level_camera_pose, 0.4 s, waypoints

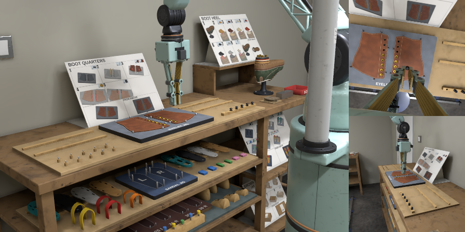R -7 369 1647, 2 100 0, 72 -2 70, 11. Camera 477, -1 26 97, 100 2 0
R498592662502600500572498570011

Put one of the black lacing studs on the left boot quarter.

R475595654500600500572500570007
